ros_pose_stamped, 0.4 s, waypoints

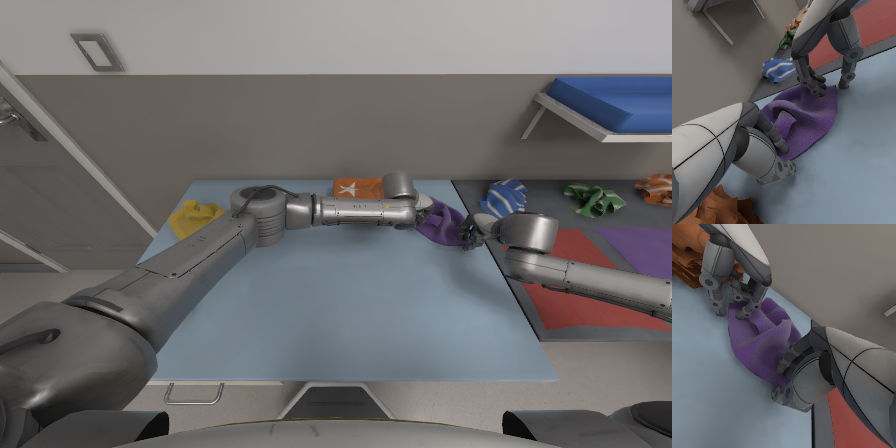R 558 -405 780, 7 -1 -100, 99 -7 7, 22, tips 15 32 134, 25 70 135, 7 70 135, -11 70 131. L 633 -273 777, 4 -6 -100, -53 85 -7, 5, tips 16 -35 134, 17 -66 135, 7 -47 80, -11 -44 71. Base. Head 0 48. Camera 133 -3 1339, 67 0 -74, 0 -100 0
right_pose: {position: {x: 0.5579, y: -0.4048, z: 0.7798}, orientation: {x: 0.732, y: 0.681, z: 0.025, w: 0.028}}
right_gripper: {position: 0.0217}
right_thumb: {thumb_x: 0.0155, thumb_y: 0.0318, thumb_z: 0.1341}
right_index: {index_x: 0.0247, index_y: 0.0695, index_z: 0.1353}
right_middle: {middle_x: 0.0067, middle_y: 0.0697, middle_z: 0.1348}
right_ring: {ring_x: -0.0114, ring_y: 0.0704, ring_z: 0.1313}
left_pose: {position: {x: 0.6325, y: -0.2731, z: 0.7772}, orientation: {x: -0.276, y: 0.961, z: -0.034, w: 0.010}}
left_gripper: {position: 0.0050}
left_thumb: {thumb_x: 0.0160, thumb_y: -0.0353, thumb_z: 0.1342}
left_index: {index_x: 0.0170, index_y: -0.0658, index_z: 0.1351}
left_middle: {middle_x: 0.0067, middle_y: -0.0473, middle_z: 0.0799}
left_ring: {ring_x: -0.0107, ring_y: -0.0438, ring_z: 0.0712}
base: {forward: 0.0000, left: 0.0000, turn_left: 0.000}
head: {pan: -0.001, tilt: 0.837}

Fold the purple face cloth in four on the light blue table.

right_pose: {position: {x: 0.5585, y: -0.4045, z: 0.7775}, orientation: {x: 0.732, y: 0.680, z: 0.023, w: 0.027}}
right_gripper: {position: 0.0141}
right_thumb: {thumb_x: 0.0165, thumb_y: 0.0358, thumb_z: 0.1341}
right_index: {index_x: 0.0247, index_y: 0.0652, index_z: 0.1352}
right_middle: {middle_x: 0.0060, middle_y: 0.0644, middle_z: 0.1354}
right_ring: {ring_x: -0.0114, ring_y: 0.0654, ring_z: 0.1312}
left_pose: {position: {x: 0.6345, y: -0.2751, z: 0.7732}, orientation: {x: -0.276, y: 0.961, z: -0.033, w: 0.010}}
left_gripper: {position: 0.0000}
left_thumb: {thumb_x: 0.0170, thumb_y: -0.0402, thumb_z: 0.1342}
left_index: {index_x: 0.0177, index_y: -0.0595, index_z: 0.1358}
left_middle: {middle_x: 0.0066, middle_y: -0.0472, middle_z: 0.0803}
left_ring: {ring_x: -0.0107, ring_y: -0.0435, ring_z: 0.0710}
base: {forward: 0.0002, left: -0.0001, turn_left: 0.000}
